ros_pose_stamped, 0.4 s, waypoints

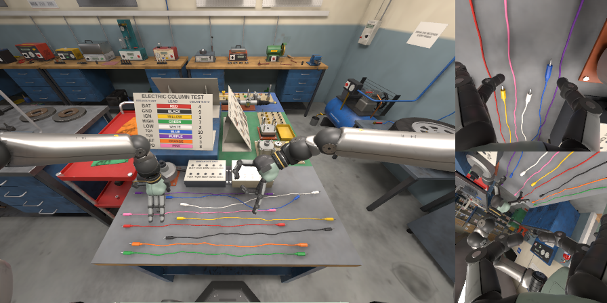R 440 -36 240, -17 82 -55, -71 -49 -51, 22, tips 0 -21 129, 23 102 129, 0 19 131, -23 102 129. L 482 286 51, -6 -1 -100, 100 0 -6, 87, tips 0 53 145, 23 -101 131, 0 -52 147, -23 -101 131. Base. Head 0 44. Camera 138 0 689, 72 0 -70, 0 -100 0
right_pose: {position: {x: 0.4403, y: -0.0363, z: 0.2403}, orientation: {x: -0.826, y: 0.306, z: 0.252, w: 0.400}}
right_gripper: {position: 0.0221}
right_thumb: {thumb_x: 0.0000, thumb_y: -0.0207, thumb_z: 0.1292}
right_index: {index_x: 0.0230, index_y: 0.1023, index_z: 0.1288}
right_middle: {middle_x: 0.0000, middle_y: 0.0191, middle_z: 0.1306}
right_ring: {ring_x: -0.0230, ring_y: 0.1023, ring_z: 0.1288}
left_pose: {position: {x: 0.4821, y: 0.2862, z: 0.0509}, orientation: {x: -0.705, y: -0.708, z: 0.027, w: 0.017}}
left_gripper: {position: 0.0871}
left_thumb: {thumb_x: 0.0000, thumb_y: 0.0532, thumb_z: 0.1449}
left_index: {index_x: 0.0230, index_y: -0.1006, index_z: 0.1310}
left_middle: {middle_x: 0.0000, middle_y: -0.0516, middle_z: 0.1465}
left_ring: {ring_x: -0.0230, ring_y: -0.1006, ring_z: 0.1310}
base: {forward: 0.0000, left: 0.0000, turn_left: 0.000}
head: {pan: -0.001, tilt: 0.768}

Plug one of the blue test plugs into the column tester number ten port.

right_pose: {position: {x: 0.4402, y: -0.0364, z: 0.2401}, orientation: {x: -0.826, y: 0.306, z: 0.252, w: 0.400}}
right_thumb: {thumb_x: 0.0000, thumb_y: -0.0205, thumb_z: 0.1291}
right_index: {index_x: 0.0230, index_y: 0.1024, index_z: 0.1288}
right_middle: {middle_x: 0.0000, middle_y: 0.0197, middle_z: 0.1306}
right_ring: {ring_x: -0.0230, ring_y: 0.1024, ring_z: 0.1288}
left_pose: {position: {x: 0.4798, y: 0.2865, z: 0.0405}, orientation: {x: -0.708, y: -0.705, z: 0.028, w: 0.018}}
left_gripper: {position: 0.0874}
left_thumb: {thumb_x: 0.0000, thumb_y: 0.0526, thumb_z: 0.1450}
left_index: {index_x: 0.0230, index_y: -0.1025, index_z: 0.1292}
left_middle: {middle_x: 0.0000, middle_y: -0.0520, middle_z: 0.1465}
left_ring: {ring_x: -0.0230, ring_y: -0.1025, ring_z: 0.1292}
base: {forward: -0.0001, left: 0.0001, turn_left: 0.000}
head: {pan: -0.003, tilt: 0.769}
